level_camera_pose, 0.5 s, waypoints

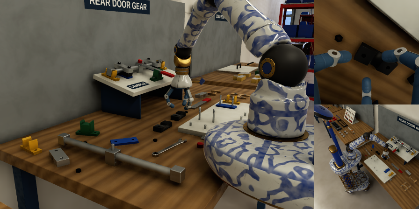R 108 331 1167, 0 100 0, -46 0 -89, 56, tips 0 -36 137, 31 18 138, -32 18 137. Base. Camera 376, 0 26 96, 100 0 0
R527583542500600500454500411056t500500500i500500500m500500500 B500500500

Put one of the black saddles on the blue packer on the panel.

R527585542500600501453500412052t500502500i498499499m503498499
